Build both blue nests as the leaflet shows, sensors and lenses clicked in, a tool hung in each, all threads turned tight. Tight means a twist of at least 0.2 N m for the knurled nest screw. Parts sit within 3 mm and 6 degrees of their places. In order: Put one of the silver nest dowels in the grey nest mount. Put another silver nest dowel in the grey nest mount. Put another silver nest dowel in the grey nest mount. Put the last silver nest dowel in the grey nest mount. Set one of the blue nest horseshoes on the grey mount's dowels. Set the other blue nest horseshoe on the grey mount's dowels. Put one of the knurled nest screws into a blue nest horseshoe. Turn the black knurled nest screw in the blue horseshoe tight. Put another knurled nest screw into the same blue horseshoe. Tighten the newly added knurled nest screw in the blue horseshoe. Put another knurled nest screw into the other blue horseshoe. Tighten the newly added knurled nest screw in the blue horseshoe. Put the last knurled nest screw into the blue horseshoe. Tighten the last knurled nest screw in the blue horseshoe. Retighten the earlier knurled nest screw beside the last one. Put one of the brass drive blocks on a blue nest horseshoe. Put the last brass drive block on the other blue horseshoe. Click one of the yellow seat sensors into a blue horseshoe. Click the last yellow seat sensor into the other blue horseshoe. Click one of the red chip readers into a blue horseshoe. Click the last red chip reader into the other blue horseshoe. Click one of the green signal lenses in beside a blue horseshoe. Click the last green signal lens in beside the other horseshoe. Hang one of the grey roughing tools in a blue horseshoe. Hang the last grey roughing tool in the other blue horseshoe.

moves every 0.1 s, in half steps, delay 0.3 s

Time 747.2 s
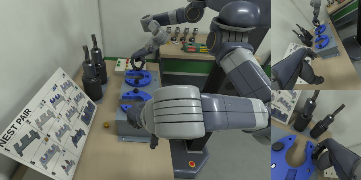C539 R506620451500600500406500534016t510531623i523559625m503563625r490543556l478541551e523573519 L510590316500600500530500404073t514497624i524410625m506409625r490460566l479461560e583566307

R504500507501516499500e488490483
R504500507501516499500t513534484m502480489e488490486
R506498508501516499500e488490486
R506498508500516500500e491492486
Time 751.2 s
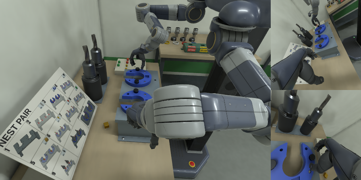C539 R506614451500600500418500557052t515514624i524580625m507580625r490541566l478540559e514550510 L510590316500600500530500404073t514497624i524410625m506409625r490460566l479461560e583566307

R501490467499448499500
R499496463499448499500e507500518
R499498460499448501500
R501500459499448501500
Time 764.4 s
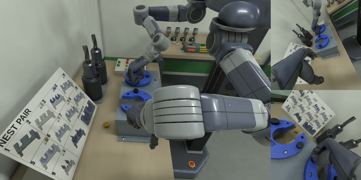C539 R504620417499600499401499489000t525548620i524555626m501557625r490543556l478542550e511555496 L510590316500600500530500404073t514497624i524410625m506409625r490460566l479461560e583566307

R513504507501514499500
R513504507503514497500m500479489
R513504507501514496500
R516506507500514497500
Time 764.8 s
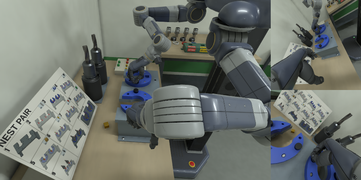C539 R504620418498600499400498499000t526547620i524554626m505558626r490543556l478542550e511557493 L510590316500600500530500404073t514497624i524410625m506409625r490460566l479461560e583566307

R516506507501512499500
R516506507503508497500
R517504508501506496500
hold
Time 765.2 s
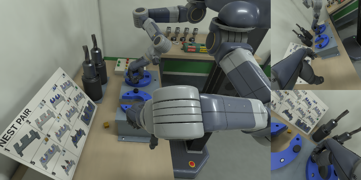C539 R503620418498600499400499509000t525548620i524555626m504557626r490543556l478542550e511558491 L510590316500600500530500404073t514497624i524410625m506409625r490460566l479461560e583566307

hold
Rt497519489i496481491m501482490r500500501l500500501
Rt493501499i499499499m501496496r500498503
Rt491478504i501513500m502512499r500498506l501498504
R516504507501500499500t490469505i502518500m504517500r500498509l501498505
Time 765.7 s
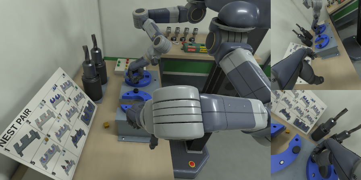C539 R503620418499600499401499512000t525548620i523555626m504557626r490543556l478542550e511559490 L510590316500600500530500404073t514497624i524410625m506409625r490460566l479461560e583566307

Rt488463505i501514500m502518500
Rt486463503i501511499m502511500
Rt494484500m501504500l500500502
Rt500500501r500500501
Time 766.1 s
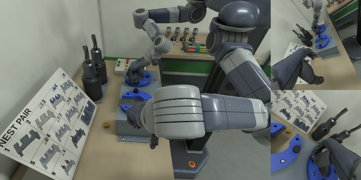C539 R505619418499600500401499512021t522534622i523568626m505570625r490540563l479540555e511559490 L511590316500600500530500404073t514497624i524410625m506409625r490460566l479461560e583566307

Rt503507501m500499500l500500502
Rl500500502
Rt501504500
hold
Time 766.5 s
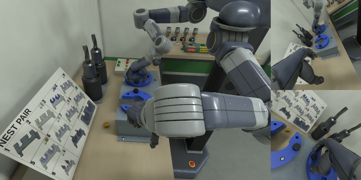C539 R505620418500600500401500512050t513512624i524576625m507577625r490540566l479540557e511559490 L510590316500600500530500404073t514497624i524410625m506409625r490460566l479461560e583566307

Rl500499501
hold
hold
hold
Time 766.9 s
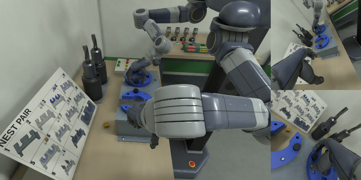C539 R505620418500600500401500512045t515517625i524576625m507577625r490540566l478539560e511559490 L510590316500600500530500404073t514497624i524410625m506409625r490460566l479461560e583566307

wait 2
R503500503500482500500t500505500i500495500m500495500
R503500503500462500500e501480537
R503498503500440500500
R504498504500424500500t501508499i500497500m500497500r500500499l501500499e511470575
R504498504499418499500t500500499i500501500m499500500r499500500l501500500
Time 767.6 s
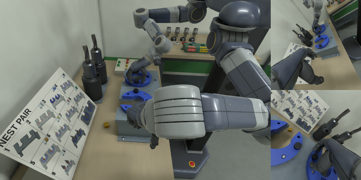C539 R505620418500600500400500498038t515520625i524572625m507573625r490540566l478539560e511557494 L510590316500600500530500404073t514497624i524410625m506409625r490460566l479461560e583566307

R504498504497420500500t500499500i500501500m500500501r499500500e521466576
R504498504497434500500i500501500r500500501
R501498504500454500500
R492498509500476500500m500500499
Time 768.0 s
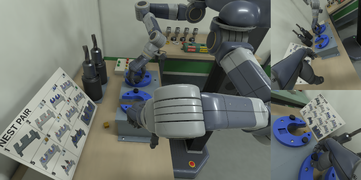C539 R506620419500600500418500442034t515523624i524571625m506572625r490540566l479539560e514550510 L511590316500600500530500404073t514497624i524410625m506409625r490460566l479461560e583566307

R480500514e507486515
R468500505r500500499e500484503
R467498488
R505498466
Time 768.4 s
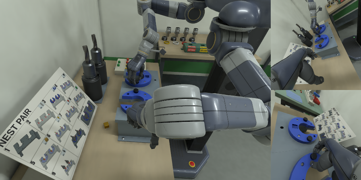C539 R503620420500600501433500426035t515522625i524571625m506572625r490540567l479539560e516546516 L511590316500600500530500404073t514497624i524410625m506409625r490460566l479461560e583566307

R547500457t500501500
R569498489497498500500t506504500
R567496529t515507500e512506531
R511498558e524484556
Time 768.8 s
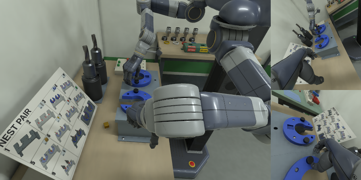C539 R502621416499600502433501426040t502517624i524571625m506572625r490540566l479539560e514546510 L510590316500600500530500404073t514497624i524410625m506409625r490460566l479461560e583566308

R461498557t501501500e525476549
R437502520m499492499e504480510
R443504476m499493499e482496461
R496498443i499497500m500498500e473506441
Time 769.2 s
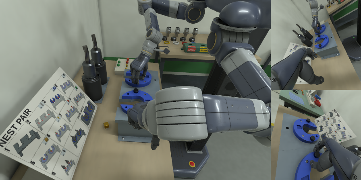C539 R507620422500600499434499425038t517523624i525576626m507577626r490540566l479539560e518545519 L511590315500600500530501405073t514497624i524410625m506409625r490460566l479461560e583566307

R544496445t499500500i500499500
R569496486m500501500
R567496529t515506501
R511498558t507505500e524490550
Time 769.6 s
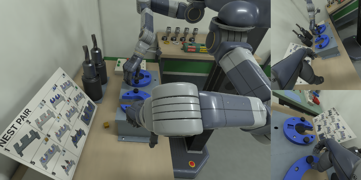C539 R502621416499600501433501426039t502517623i524571625m506570625r490540566l479539560e514545510 L510590317500600500529500404073t514497624i524410625m506409625r490460566l479461560e583566307

R464500557t501501500e525476549
R462504522m499492499e506488511
R484504482m499491498e485504469
R502498472i498494499m500498500e484504468
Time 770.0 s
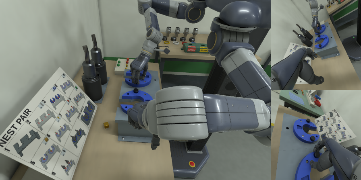C539 R507620422500600499435499424039t516523624i526576626m507578626r490540566l479539560e518544518 L511590315500600500530500405073t514497624i524410625m506409625r490460566l479461560e583566307

R504498487i499498500
Ri499500500m500502500
Ri500501500m500501500
hold
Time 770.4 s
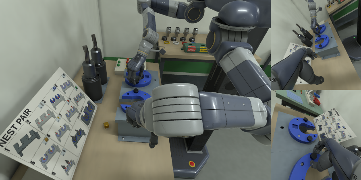C539 R505620419500600500433500425033t515522624i523570625m506570625r490540566l479539560e516544514 L510590316500600500529500404073t514497624i524410625m506409625r490460566l479461560e583566307

hold
Rt500505500i501496500m500495500
R501500501
Rt500505500i500496500m500495500
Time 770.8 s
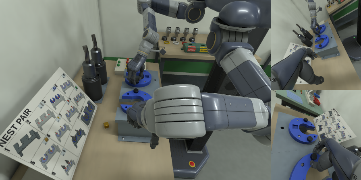C539 R505620419500600500433500425034t515522624i523571625m506571625r490540566l479539560e516544514 L510590316500600500530500404073t514497624i524410625m506409625r490460566l479461560e583566307

Rt500501500i500495500m500495500
Rt500499500m500495500
Ri500495500m500495500
Ri500495500m500495500
